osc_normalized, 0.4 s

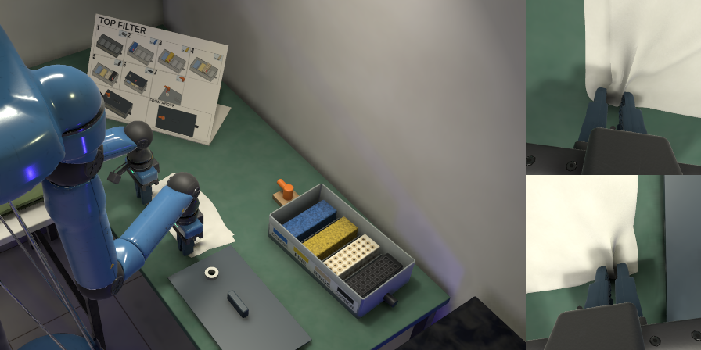R 405 -121 14, 1 0 -100, -18 -98 0, 10. L 443 93 14, 1 0 -100, -18 -98 0, 17. Base. Camera -359 -1028 1461, 54 47 -70, 69 -72 5

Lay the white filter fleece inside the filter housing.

[0.003, 0.006, 0.006, 0.003, 0.005, -0.005, 0.89, 0.004, -0.005, 0.013, 0.000, 0.002, -0.006, 0.89, 0.000, 0.000, 0.000]
